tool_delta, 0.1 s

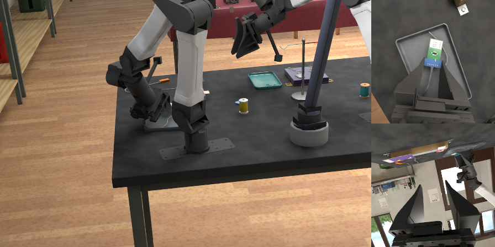R 134 548 1789, -88 42 -22, 23 -4 -97, 50. L -108 639 1588, 27 84 47, 86 1 -51, 34. Camera 674, -3 40 91, 100 7 0

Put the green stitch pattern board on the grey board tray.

R500500500500500500500 L499500501501500498490
